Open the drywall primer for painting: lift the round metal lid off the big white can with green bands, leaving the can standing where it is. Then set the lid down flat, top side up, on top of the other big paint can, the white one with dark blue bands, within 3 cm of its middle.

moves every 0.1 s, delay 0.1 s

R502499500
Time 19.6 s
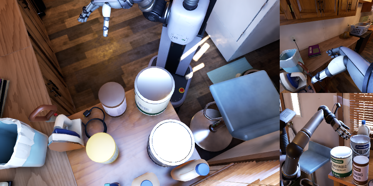C569 R466638358456562435418502558081t513490603i518589604m503590605r489590602e486650434

Rt506503501i500503499m500501500
Rt531522501i501508497m500508499r500503499
Rt549548489i503521488m500521494r499511496
Rt543570472i504527481m500528489r497524487
Rt510576460i504523481m500525486r496526483
Rt489554469i502514486m500519486
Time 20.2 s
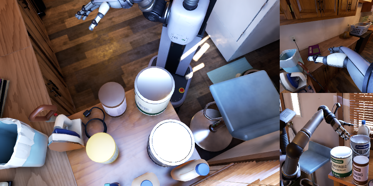C569 R466638358456562435418502558057t567544588i521612590m503614598r488607595e486650434

Rt482528484i501504496m501508493r499507493
R501500499t489509496i500499500
Ri499483510m500490507r500496503
Rt501499501i498464511m500470512r501481511
Rt502497502i498456502m500455507r502463510
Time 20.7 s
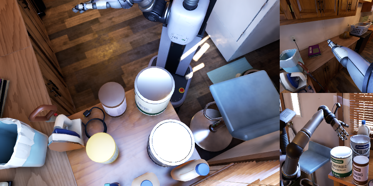C569 R466638358456562435418502558017t550585564i521609591m504620593r486616587e486650434

Rt502497502i498467495m500460500r503460503
R502499500t502498501m500474493r502468495
Rt503498500i500495497
Rt502498501i500498499
Ri500497499m500496499r500494497
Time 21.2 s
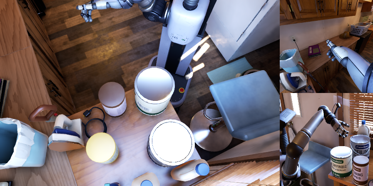C569 R466638358456562435418502558000t553582566i519569589m504572594r489569591e486650434

R506500498503496502500i500489494m500487494r501487492
R512500496507490505500m500488494
R521502492511482509500i500490493m500489493r501489493
R528506490515476511500i500498499m500498498r500498498
R535511487518472513500t499501500i499498498m500497498r500498498
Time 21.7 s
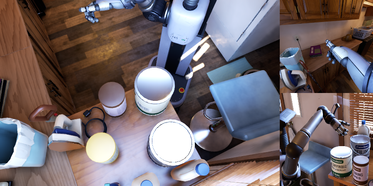C569 R470639357460565435412492546000t554580567i519556581m504558586r490554581e486650436

R539517484519470514500t498501500i499497498m500497497r500497498
R543523482520468514500t497502499m500496497r500497497
R546529481521467514500i500496497m500496496r500496497e489508493
R547534481521467514500t497501499i500496496m500496496r500497497e488509489
R547538481521468514500t502499500i500499499m500499499r500499499e486512483
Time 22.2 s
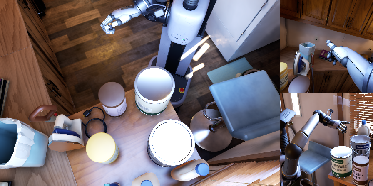C569 R487648350474576441406467499000t551582566i518552578m504553582r490550578e483652435

R546542482520469514500e488511481
R545545482519469514500e491510481
R542546483518471513500
R539546484517472512500
R536544486516475511500
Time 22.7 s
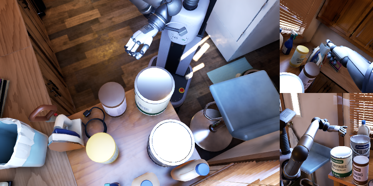C569 R505666343481587454425457450000t553581567i518552578m504553582r490549577e480655427

R532542488514478510500
R527538489513481508500
R523534491511483507500
R516525494508488505500
R510515497
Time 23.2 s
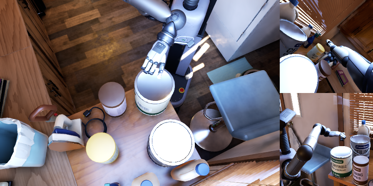C569 R517683338481592466449461423000t553581567i518552578m504553582r490549577e480657421

R505506499502497501500
hold
hold
hold
hold
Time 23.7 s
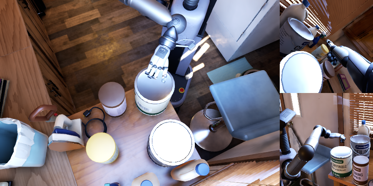C569 R518685338481593468453463420000t553581567i518552578m504553582r490549577e480657421

R501499500
hold
R502498499
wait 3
R500500499
R496502491
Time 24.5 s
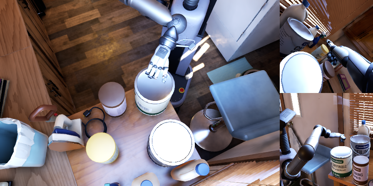C569 R519685337481593468453463420000t553581567i518552578m504553582r490549577e481657420

R492505482501500499500
R487510470505500497500
R483515462510500495500
R481523459514500492500
R482530461516500490500
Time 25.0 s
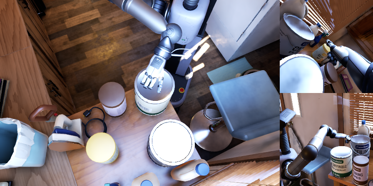C569 R513690326486596477451473417000t553581567i518552578m504553582r490549577e481660413

R485537468517500490500
R489540475517500490500
R493541484516500491500
R497538491513500492500
R500534497510500494500
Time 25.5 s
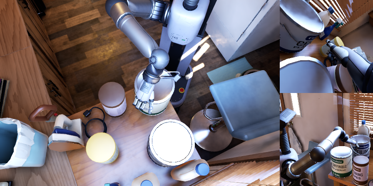C569 R509706317500600500449500414000t553581567i518552578m504553582r490549577e481667402

R501528500506500496500
R502518501
hold
hold
hold
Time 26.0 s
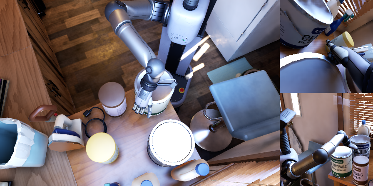C569 R509714317504600506449507414000t553581567i518552578m504553582r490549577e480670400

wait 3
R502499503
R503499505
R504499506
R505499506
R505499506
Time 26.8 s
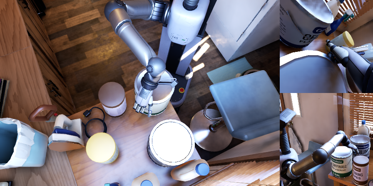C569 R510714318504600505449507414000t553581567i518552578m504553582r490549577e480670401

R505499507
R505499507
R505499507
R505500507
R501500500r500498500
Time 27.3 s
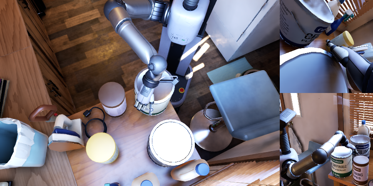C569 R511714320504600505449507414000t553581567i518552578m504553582r490552578e479669402

hold
Rr500496499
Rr500497499
Rr500497499
hold
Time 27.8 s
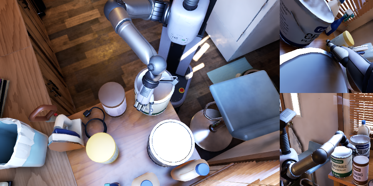C569 R510714320504600506449507414000t553581567i518552578m504553582r490549578e479669402

R502497502
R503495503
R503490503
R503485503
R503481503
R503480502r501497498
